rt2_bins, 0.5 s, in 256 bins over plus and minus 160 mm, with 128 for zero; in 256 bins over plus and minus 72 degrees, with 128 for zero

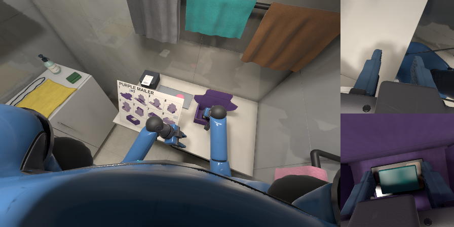R 511 -189 35, 45 -7 -89, -15 -99 0, 71. L 288 -30 98, 0 -61 -79, -100 -3 1, 46. Base. Camera 94 10 756, 47 7 -88, 15 -99 0

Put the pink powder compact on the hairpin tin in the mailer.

0 125 131 184 126 126 132 62 128 128 128 128 128 128 131 128 128 128
